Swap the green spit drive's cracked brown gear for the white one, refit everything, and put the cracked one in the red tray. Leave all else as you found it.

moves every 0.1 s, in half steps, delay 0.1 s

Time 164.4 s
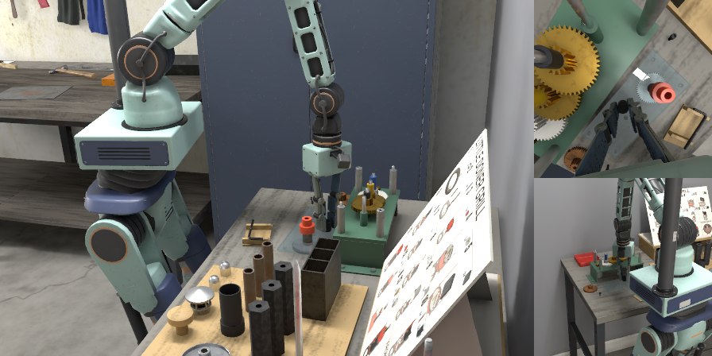C522 R528657564499600495419496442021e500505580

R500482497504500498500
R499472499506500497500
R500468500507500498500
R500468500
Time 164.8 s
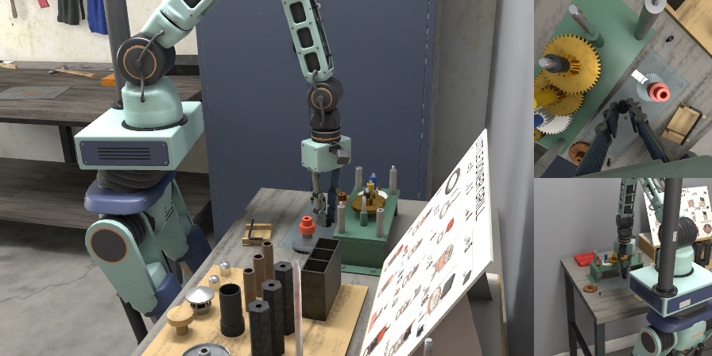C522 R528653564500600498418499442020e497502577

R500470500
R499462501
R500448500500498500500
R500428500
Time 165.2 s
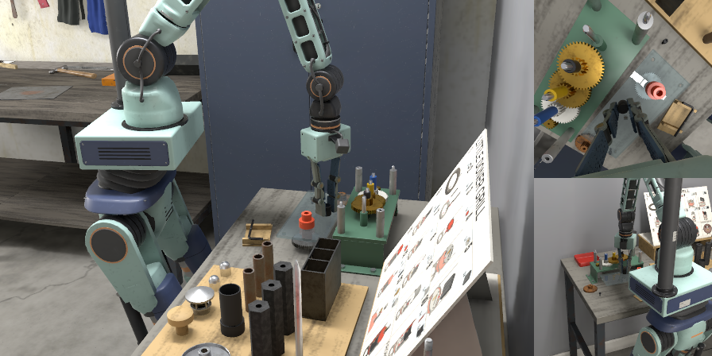C522 R527645564501600500419501442020e492497575

R500414500
R500408500499498501500
R500410500
R501414499
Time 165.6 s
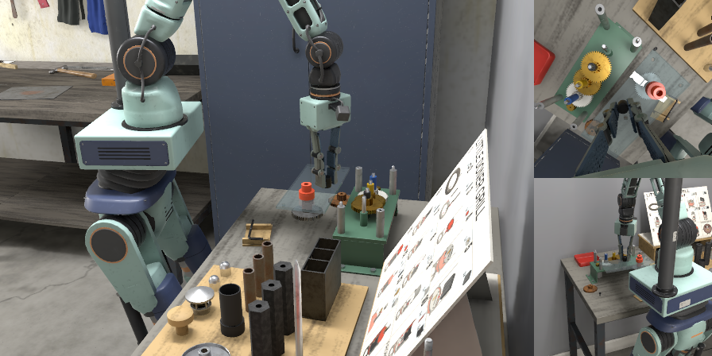C522 R527627564501600500420501441020e479487578

R506418497499498501500
R521434492
R541456486
R563478480500498500500
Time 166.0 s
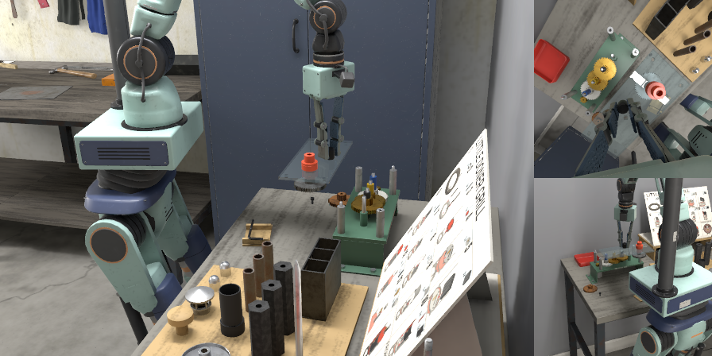C522 R530611563500600500420500440020e469481580

R578492475
R583498473
R580498473497498500500
R566504479
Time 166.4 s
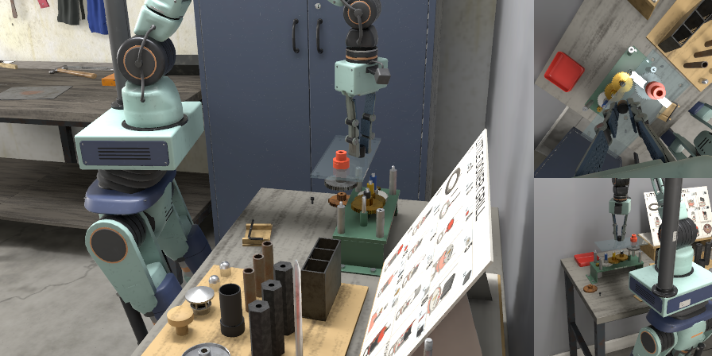C522 R547610558500600501421500439020e478487578

R550510484
R527516492
R508514497
R499508499
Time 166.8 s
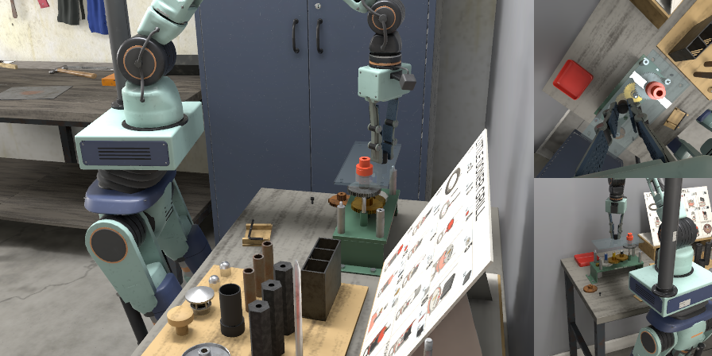C522 R557613555500600500421501438020e487493576

hold
R499498501
hold
hold
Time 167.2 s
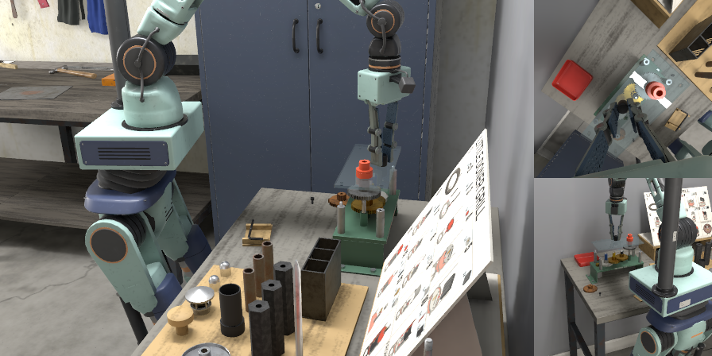C522 R556614555501600500421501439020e488493576

hold
R500502500
R500510500
R500514500
R500510500
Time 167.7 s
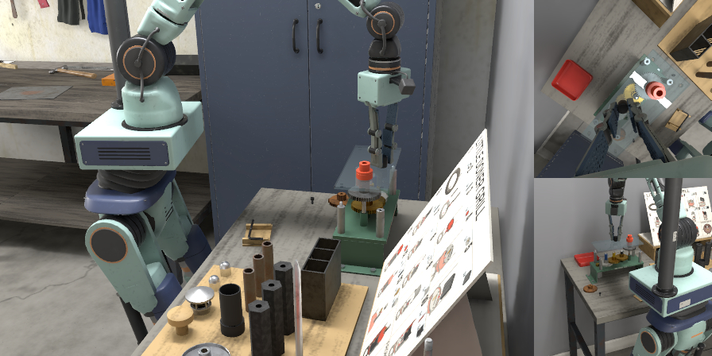C522 R556615555501600500421501439020e488494576

R500504500
R500500500499500501500
hold
hold
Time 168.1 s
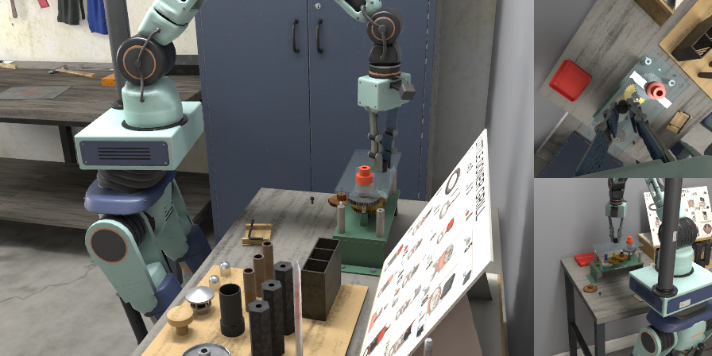C522 R557617555500600500421500439020e489495576

hold
R499504501
R497512500
R497516500
R497516500
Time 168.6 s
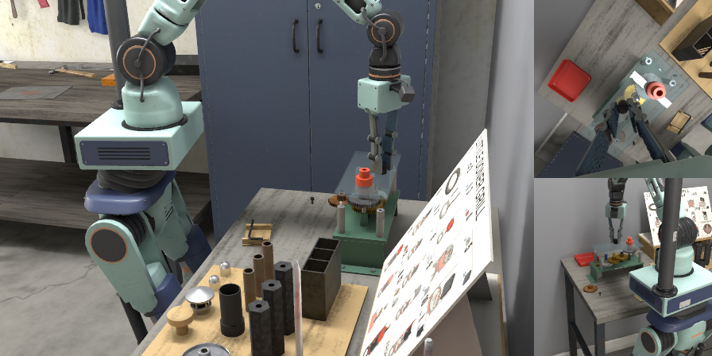C522 R556619555501600500421500438020e490495576

R497514500
R497512500
R500510500
R500508500
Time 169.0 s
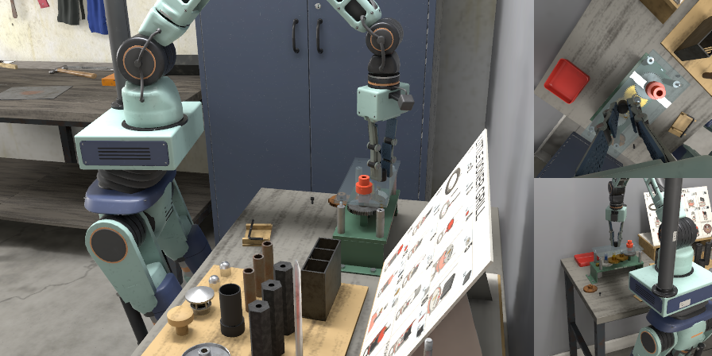C522 R556623555501600500421501438020e491497575

R500502500
hold
hold
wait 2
R500500500
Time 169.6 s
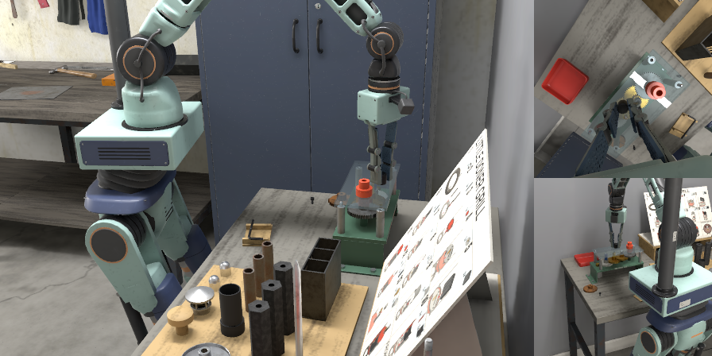C522 R556624555500600500421500438020e492498575

R500502500
R500504500
R499506501
hold
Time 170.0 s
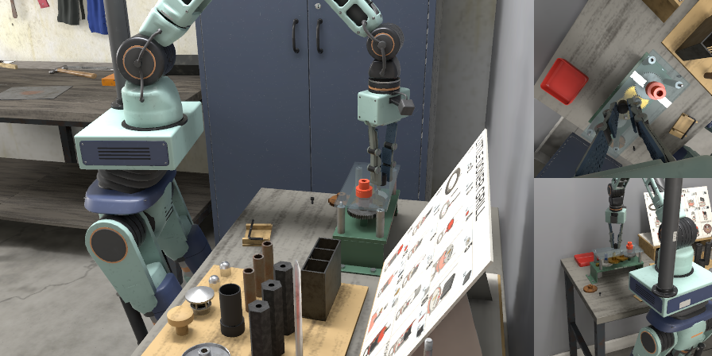C522 R556625555500600499421500438020e493498576

R499504499501500499519
hold
hold
hold
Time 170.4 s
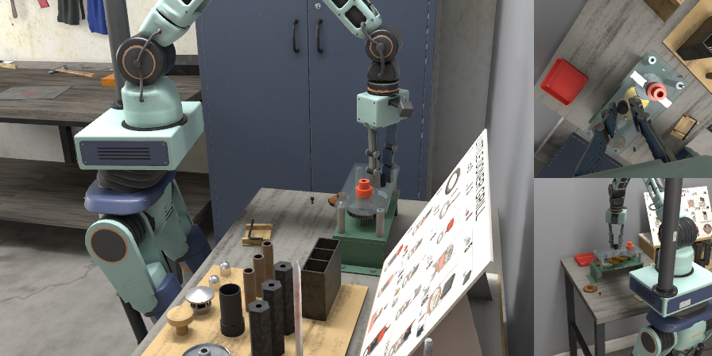C522 R556626554501600500421501438033e493498575

hold
hold
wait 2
R500488500500490500500
R500474500500480500500
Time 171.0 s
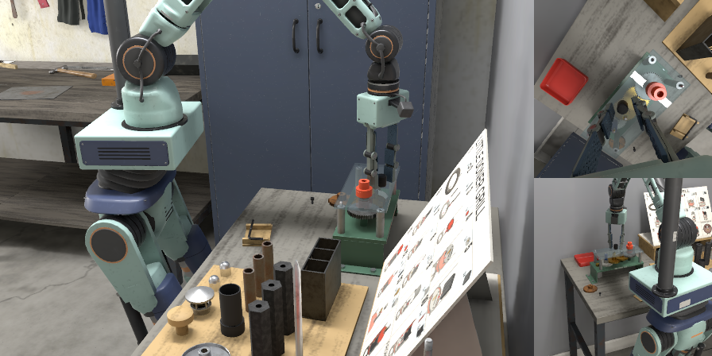C522 R556626555501600500422500438040e493498575

R497456497500468500500
R491446495500456500479
R478458482500446500500
R462478470499436501500
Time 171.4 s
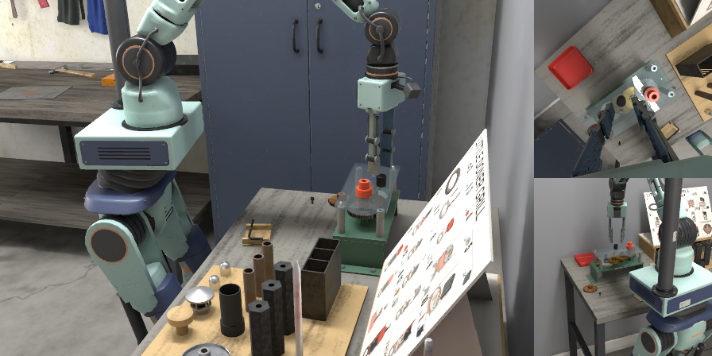C522 R555616554501600500442501419037e488494574

R443492455500424503500
R430496446501414501500
R423500439500410500500
R420500436500406500500
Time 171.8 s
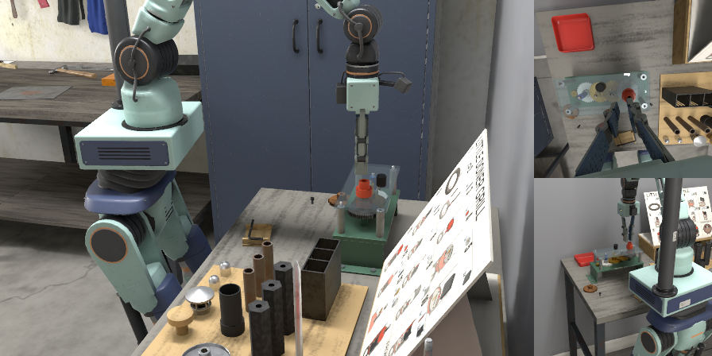C522 R542614543501600500498500400019e479489567

R420500439501406501500
R420502439501406501500
R430514446500404500500
R445530457500402500500
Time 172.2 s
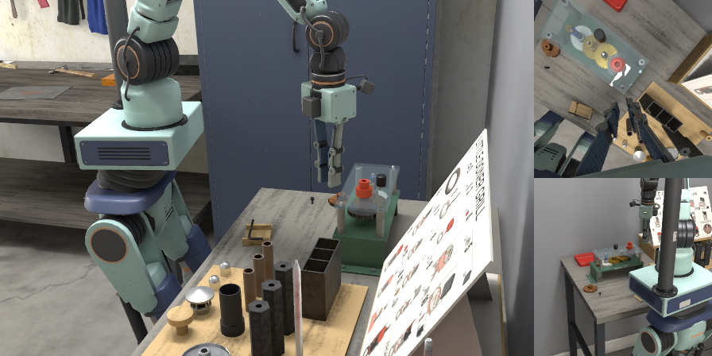C522 R524615530501600500563500422019e467485558

R462556470499402501500
R478576482499406501500
R491590495500410500500
R499590499499414499500
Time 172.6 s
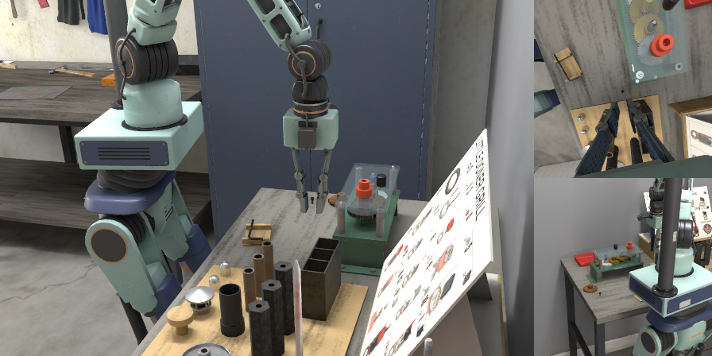C522 R517628524500600500599500484019e466489547

R500586500499420499500
R500578500500426500500
R500556500500446500500
R500532500499468499500
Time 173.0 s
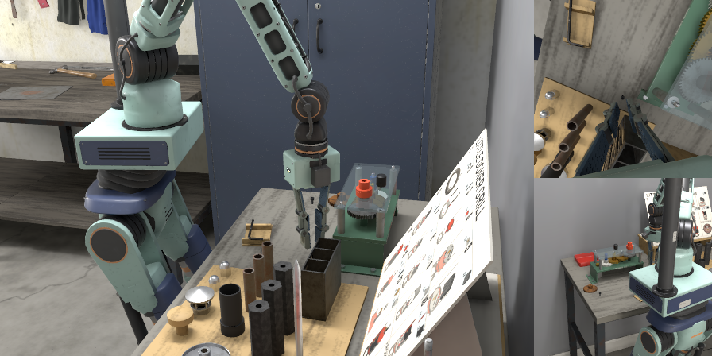C522 R517647524500600500591500541019e473500535

R501514501499486499500
R500506500
R500502500500500500500
R500500500
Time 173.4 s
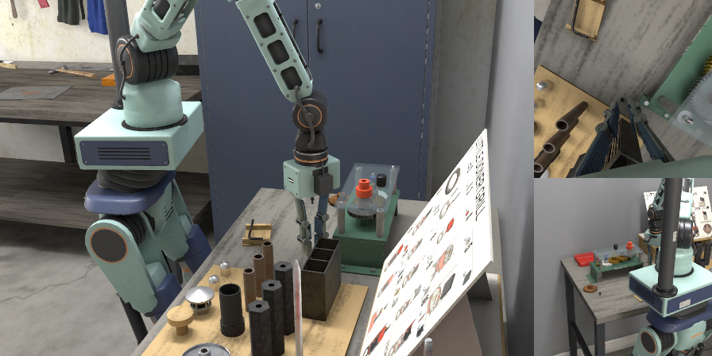C522 R517650524500600500587500550019e475503533

hold
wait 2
R497508500
R497518500
R499530501
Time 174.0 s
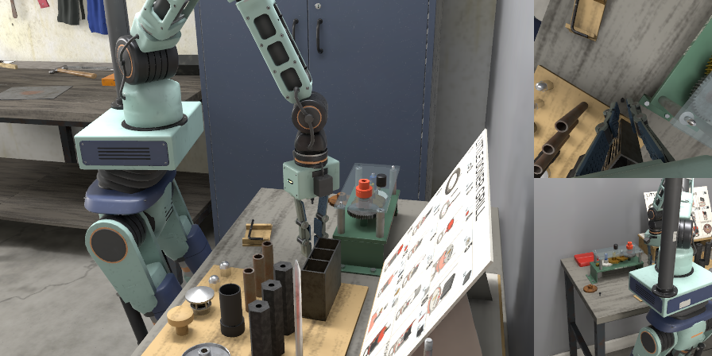C522 R517651524500600500587500550019e475504533

R500534500
R499530501
R500520500
R499510499
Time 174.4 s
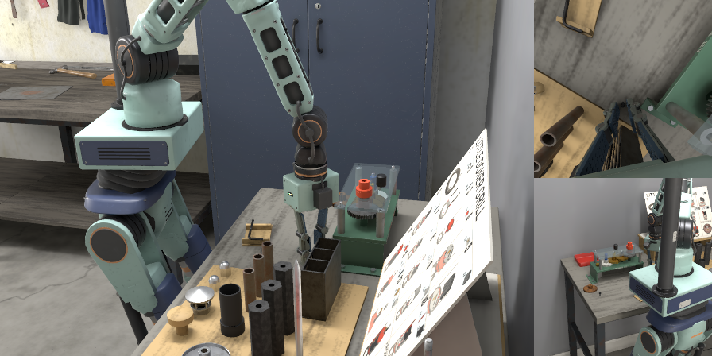C522 R517657524500600500587500550019e479508531

R500504500500500500481
hold
R500502500
hold
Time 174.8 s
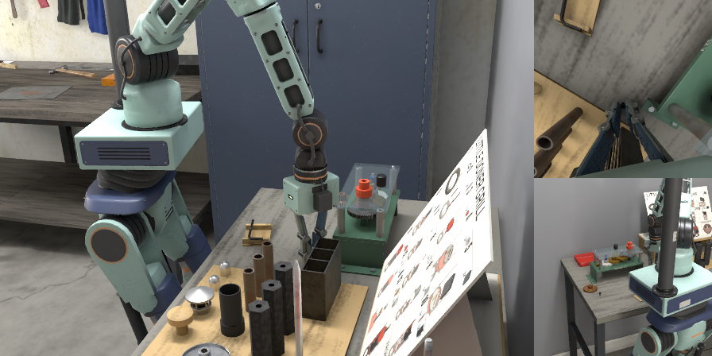C522 R517658524500600500587500550009e480509531

hold
hold
hold
R500490500500498500500
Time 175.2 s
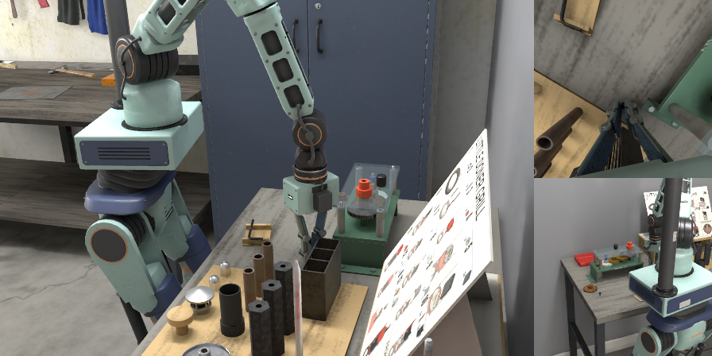C522 R517658524500600500587500550008e480509531

R500474500499494499500
R500448500500488500500
R499426501500482500500
R500412500500480500500
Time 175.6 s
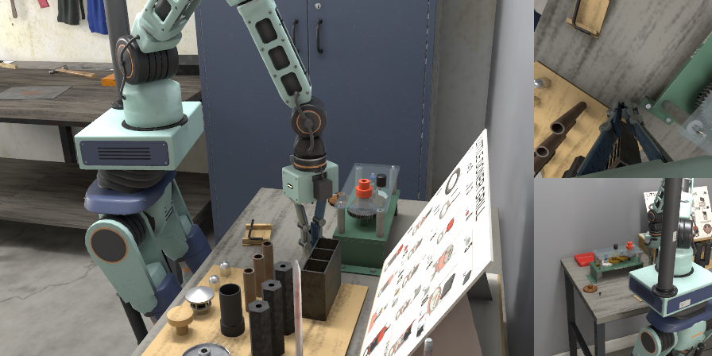C522 R517650524500600500583500556008e476505532

R500408500501478501500
R500406500501478501500
R501406499501478501500
R507406501500476500500
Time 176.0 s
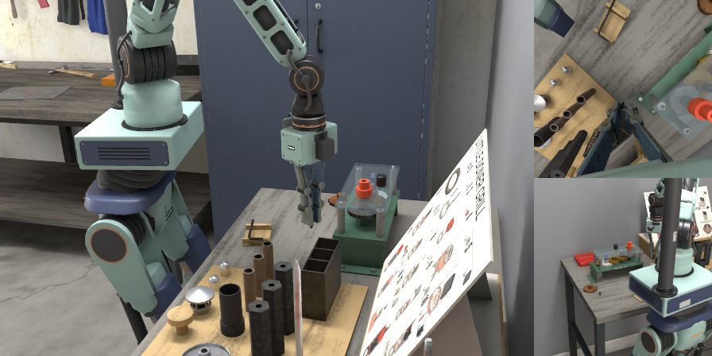C522 R516630524500600499573500568008e463494536

R517414502500474500500
R543434504501474501500
R571456506501474501500
R592478510501474501500
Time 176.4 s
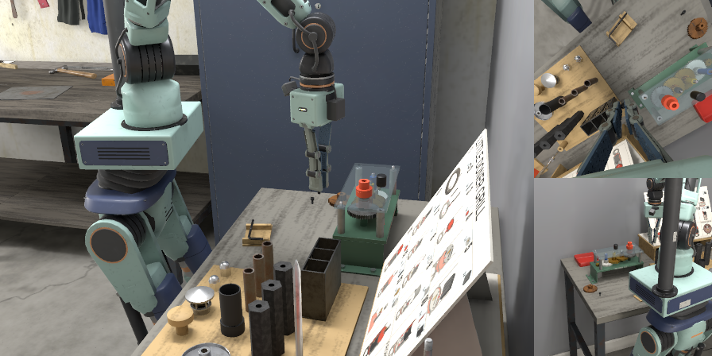C522 R523613525500600499559500581008e455488542

R599494511500476500500
R598502509500476497500
R591504508500478497500
R565514506499482499500
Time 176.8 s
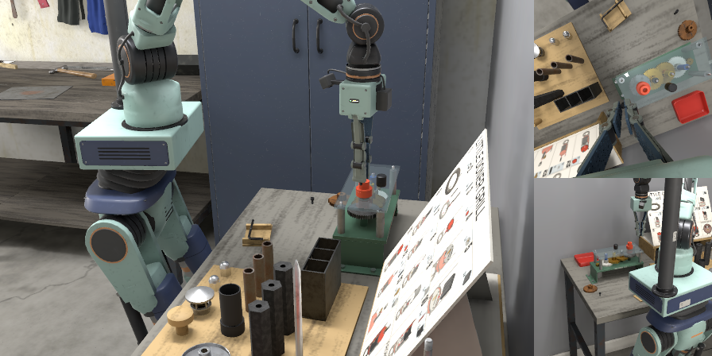C522 R544612527500600500543500591008e467496537

R540528504499484499500
R518538501500486497500
R504540498501490499500
R499534499500492500500
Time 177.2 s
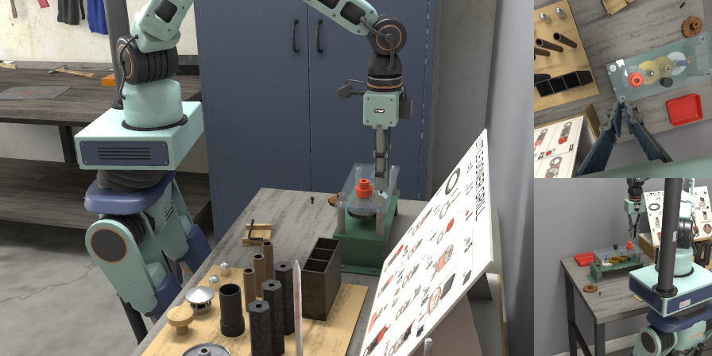C522 R552618528500600500532500595008e476503534

R500526500499492499500
R500514500
R500506500
hold
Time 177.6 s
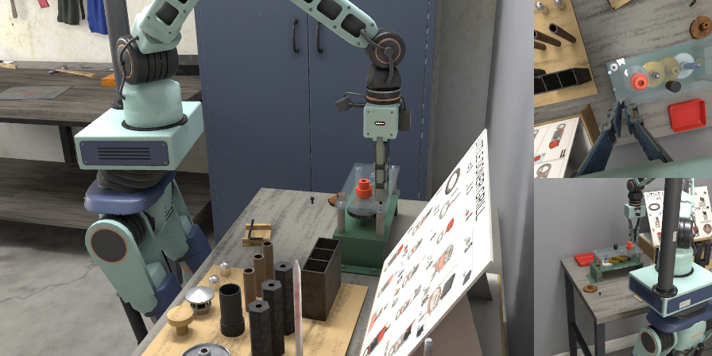C522 R551623527501600499528501596008e477506532

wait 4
R499506501
R499510501
R500514500
R500516500
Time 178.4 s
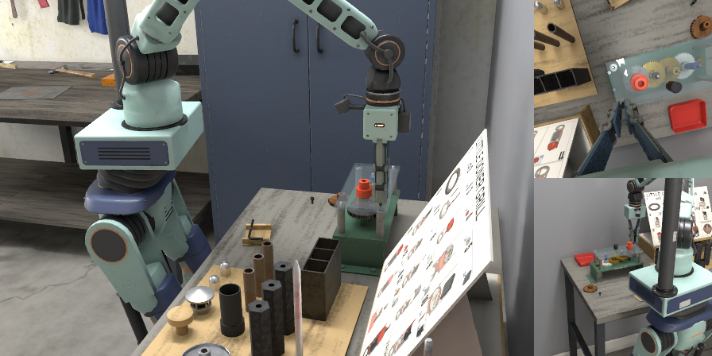C522 R551624528501600499528501596008e477506532

R500514500
R500508500
R499504501
hold
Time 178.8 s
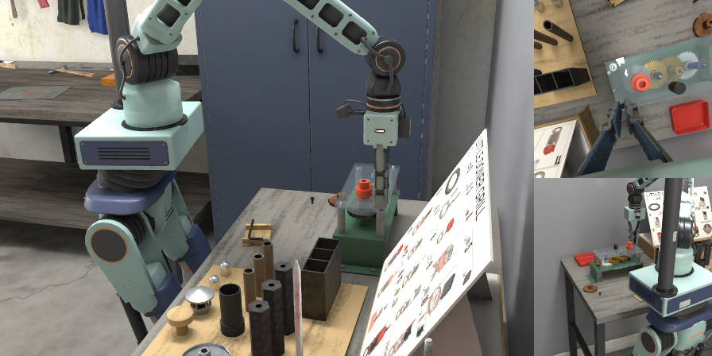C522 R552626528501600499528501596008e478507532

R497504500
R499504499501500501500
hold
R501504499
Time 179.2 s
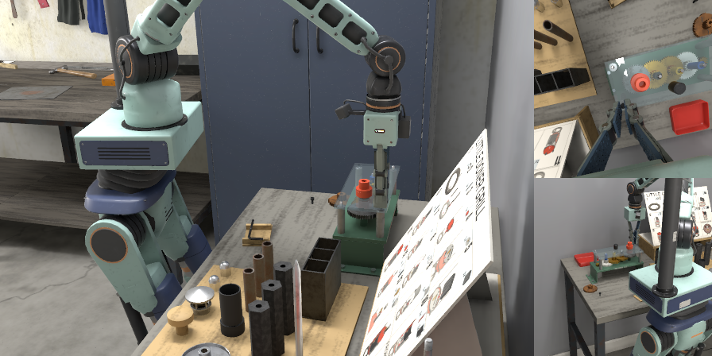C522 R552626528500600500528500596008e478508532

R501504501
hold
R500504503
R500504503500508500500
R500504503500544500500
R499504501500584500500
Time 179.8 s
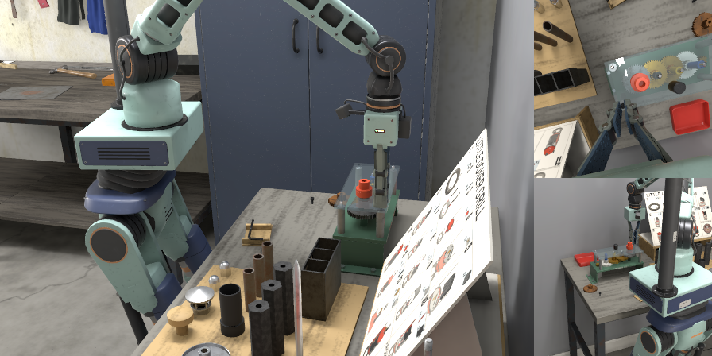C522 R552626528500600499530500595008e479508532

R499504501500602500500
R499502501500606500500
R499500501500608500500
R500498503500608500500
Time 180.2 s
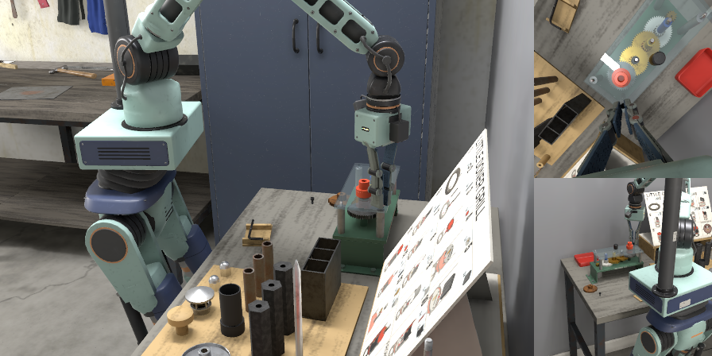C522 R552626528501600500584500554008e481505538

R500496503500606500500
R501494501500598500500
R501492501500562500500
R501492501500522500500
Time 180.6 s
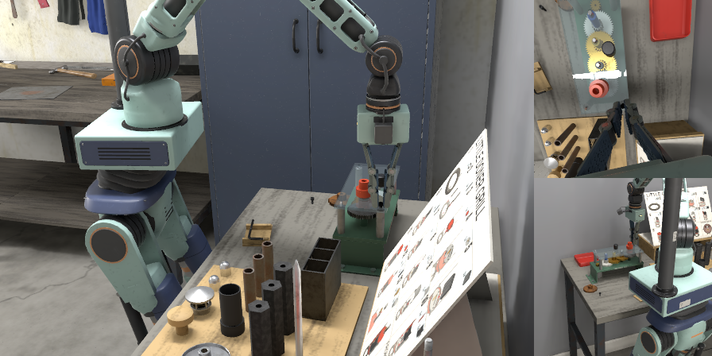C522 R552626528501600500598499479008e484502545

hold
hold
R501494501500544500500
R500496500500590500500
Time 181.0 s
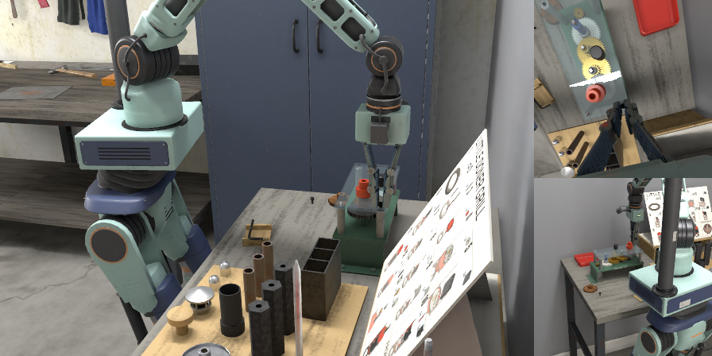C522 R552626528500600500595500469008e485502546

R501496501500606500500
R501498501500606500500
R501500501500608500500
R500500500500606500500
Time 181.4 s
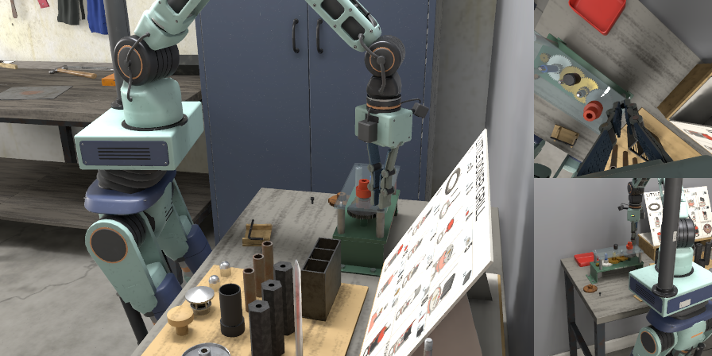C522 R552626528500600500550500414008e488501551

R500500500500606500500
R500500500500608500500
R500500500500606500500
R500500500500606500500
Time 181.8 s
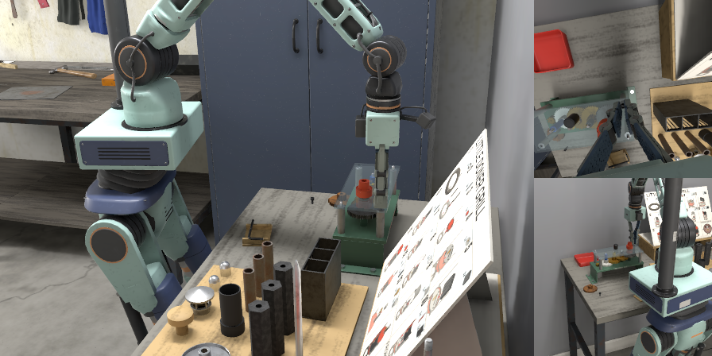C522 R552626528500600500472500404008e491501558

R500500500500608500500
R500500500500608500500
R500500500499608501500
R500502500500608500500
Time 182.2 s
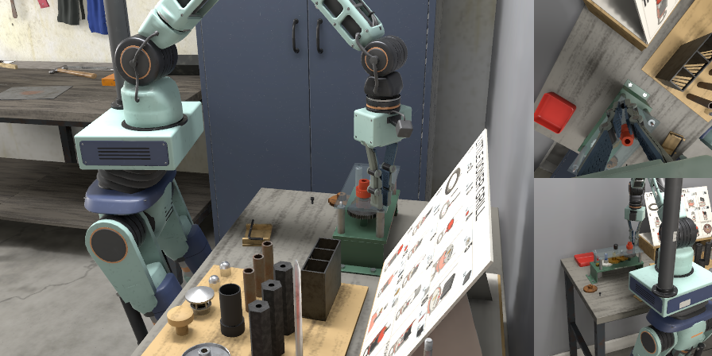C522 R552626528501600500411501454008e494502565

R500502500500606500500
R500502500500606500500
R500502500500606500500
R500502500499606501500
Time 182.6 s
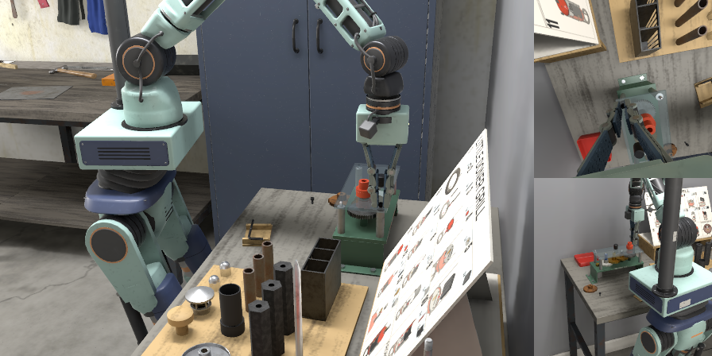C522 R552626528501600500406501533008e497503572

R500502500499608501500
R500502500500606500500
R500502500500606500500
R500502500500606500500
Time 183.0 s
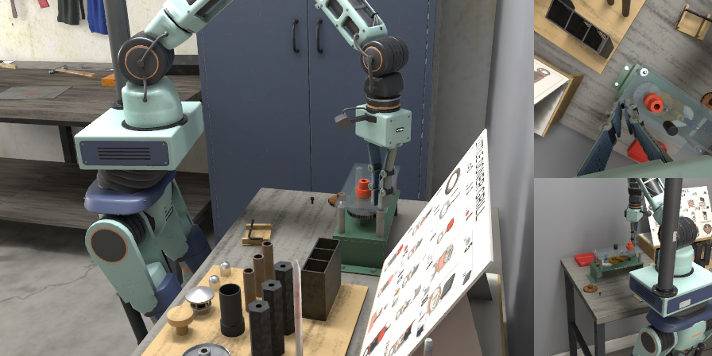C522 R552626528501600500458500591008e501506579

R500502500500606500500
R500502500501606501500
R500502500501606501500
R500502500500600500500
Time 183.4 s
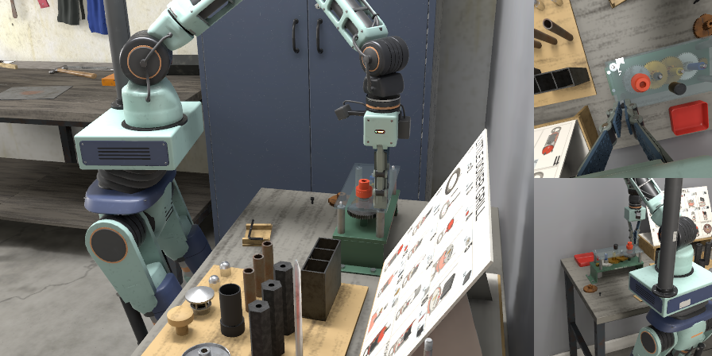C522 R552626528501600500536499593008e504510585

R500502500499564501500
R500502500499522501511
R500502500500502500500
hold
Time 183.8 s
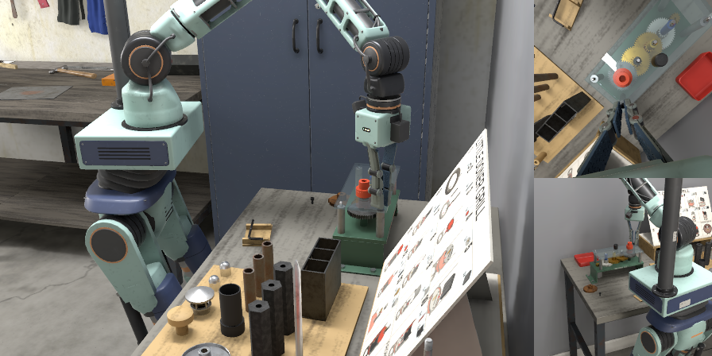C522 R552626528501600500575500566009e506513589

hold
R500502500500492500500
R500502500500456500500
R500500500500416500500
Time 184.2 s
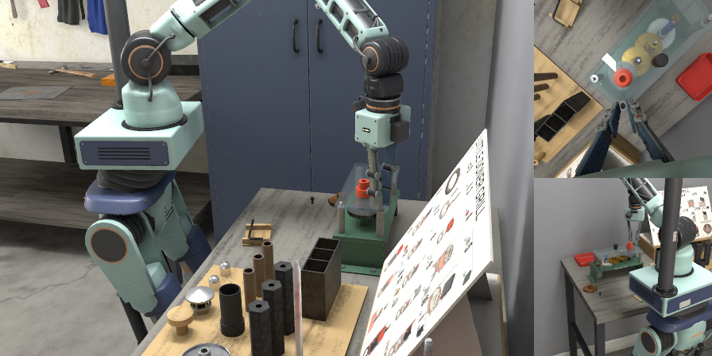C522 R552627528501600500574499567019e506513589

R499498499500396500500
R500498500500394500500
R500498500500392500500
R501500499500392500500
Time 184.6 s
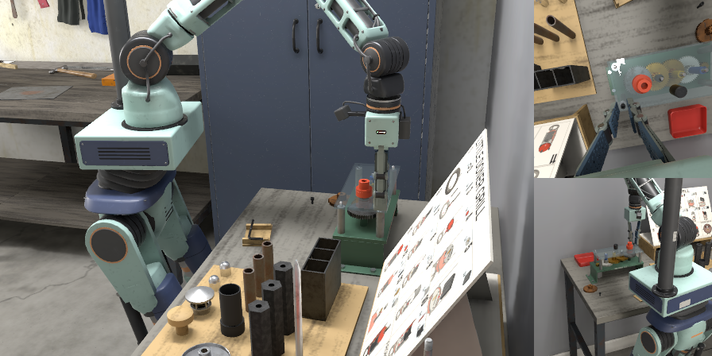C522 R552627528500600500512500599019e503509583

R499500499500392500500
R500500500500394500500
R499500501500394500500
R500500500500394500500
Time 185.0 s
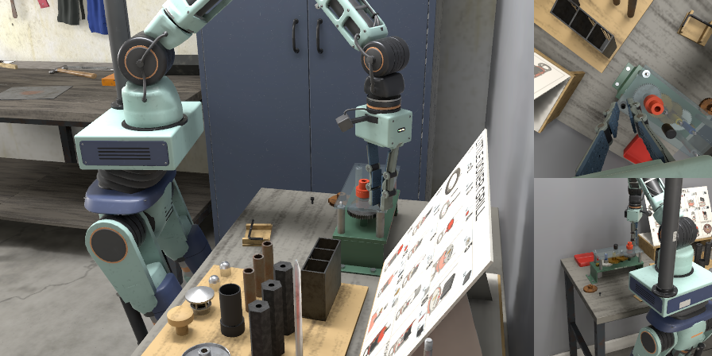C522 R552627528500600500436500577019e500505576

R500500500501394499500
R500500500501396499500
R500500500500392500500
R500500500500392500500
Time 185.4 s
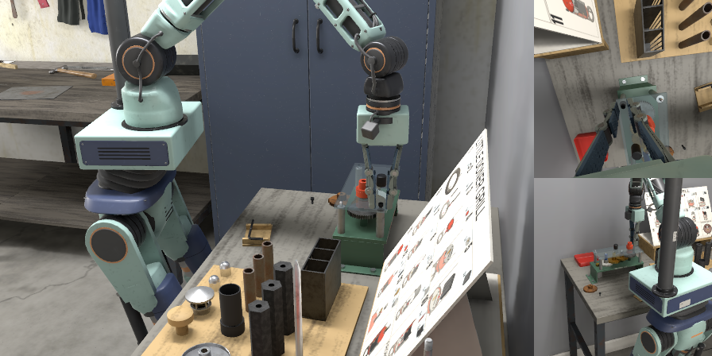C522 R552627528501600500400501508019e496503569

R500500500500392500500
R500498500500394500500
R500500500500394500500
R500500500500394500500
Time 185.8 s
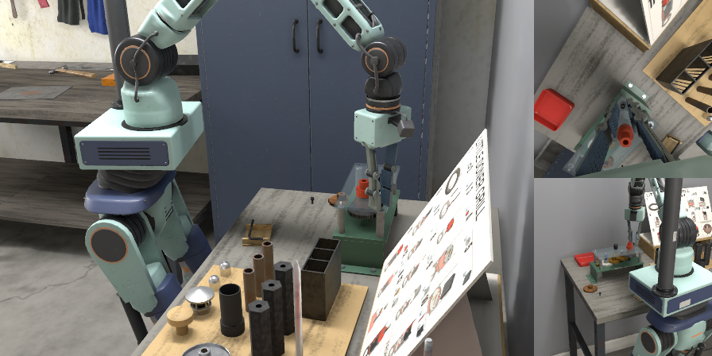C522 R552626528501600500426500433019e493501563

R500500500500394500500
R500500500500394500500
R500500500500392500500
R500500500500394500500
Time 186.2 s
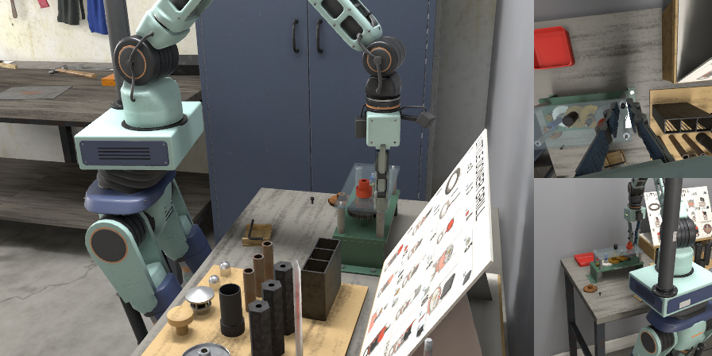C522 R552626528501600500497500400019e489501556

R500500500500396500500
R500502500500394500500
R500500500500394500500
R500500500500394500500
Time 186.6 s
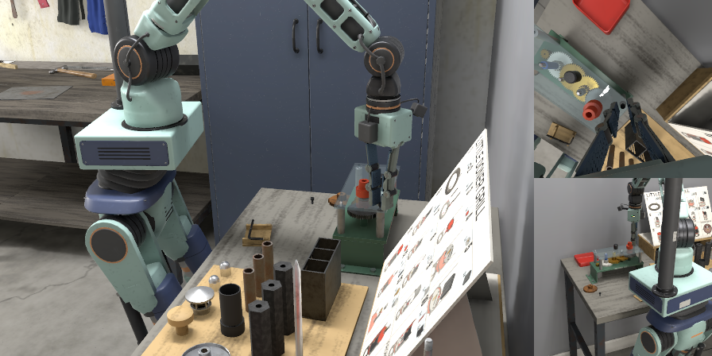C522 R552627528501600500570499429019e486502549

R500500500500392500500
R500500500500394500500
R500500500500394500500
R500500500500394500500
